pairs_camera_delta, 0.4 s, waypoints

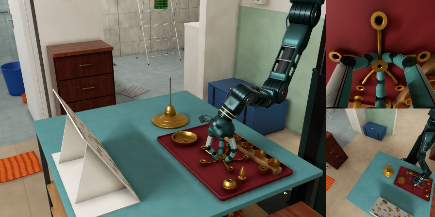R 212 173 1234, 1 92 40, 96 -12 24, 23, tips 0 -15 151, 11 6 152, -28 16 152. Base. Camera 677, -1 -92 -40

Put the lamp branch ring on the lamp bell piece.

position x=+0 y=-1 z=-1 rotation rx=-0.1 ry=+0.0 rz=+0.1 grip=-15 thumb thumb_x=+0 thumb_y=+20 thumb_z=-12 index index_x=-27 index_y=-15 index_z=-20 middle middle_x=+31 middle_y=-17 middle_z=-17 | base forward=+0 left=+0 turn_left=+0.0
